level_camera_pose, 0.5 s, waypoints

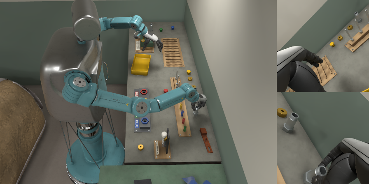R 335 1087 951, 0 100 0, 92 0 39, 9, tips 15 28 124, 16 60 126, 7 44 68. L 82 971 1379, 0 100 0, -100 0 -1, 96, tips 15 12 123, 21 -106 124, 4 -106 125. Base. Camera 1139, -1 71 71, 100 1 0
R584772488500600500592500539009t500500500i500500500m500500500 L521743595500600500400500499096t500500500i500500500m500500500 B500500500

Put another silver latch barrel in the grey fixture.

R574753493498600501591501541000t502517495i503484494m500500496
